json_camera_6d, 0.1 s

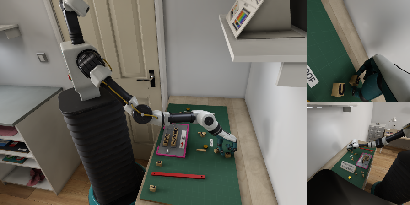R 377 256 964, 11 97 19, 99 -12 2, 17, tips 15 24 124, 16 69 125, 6 43 74, -10 41 66, -21 39 60. Base. Camera 789, -9 -85 -52
{"arm": {"position": [0.377, 0.256, 0.964], "rotation": [-0.047, -0.189, 0.981, 0.993, -0.118, 0.025], "gripper": 0.017, "thumb": [0.015, 0.024, 0.124], "index": [0.016, 0.069, 0.125], "middle": [0.006, 0.043, 0.074], "ring": [-0.010, 0.041, 0.066], "little": [-0.021, 0.039, 0.060]}, "base": [0.000, 0.000, 0.000]}

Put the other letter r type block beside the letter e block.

{"arm": {"position": [0.377, 0.257, 0.964], "rotation": [-0.046, -0.189, 0.981, 0.993, -0.117, 0.024], "gripper": 0.012, "thumb": [0.015, 0.028, 0.124], "index": [0.015, 0.066, 0.125], "middle": [0.006, 0.043, 0.074], "ring": [-0.010, 0.041, 0.066], "little": [-0.021, 0.039, 0.060]}, "base": [0.000, 0.000, 0.000]}
